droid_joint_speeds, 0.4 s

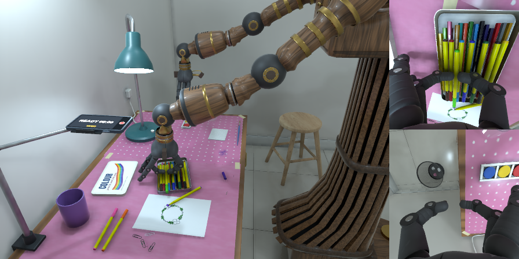R joints 54 0 21 0 -75 -90, 699 -237 87, 0 0 -100, 0 100 0, 20, tips 0 -20 129, 23 102 129, 0 18 130, -23 102 129. L joints 42 8 30 5 -68 8, 659 330 14, 7 2 -100, -96 -25 -7, 5, tips 0 15 127, 23 -89 140, 0 -7 127, -23 -87 141. Torso joints 864. Camera 386 1080 625, 18 -86 -48, -98 -19 -4

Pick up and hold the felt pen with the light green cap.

[-0.01, 0.00, 0.02, 0.00, -0.01, 0.00, 0.84, 0.000, 0.000, 0.000, 0.000, 0.000, 0.000, 0.000, 0.000, 0.000, 0.000, 0.000, 0.000, -0.04, 0.00, 0.11, 0.00, -0.07, 0.01, 1.00, 0.000, -0.006, 0.000, 0.000, 0.018, 0.009, 0.000, 0.007, -0.001, 0.000, 0.003, 0.001, 0.000]
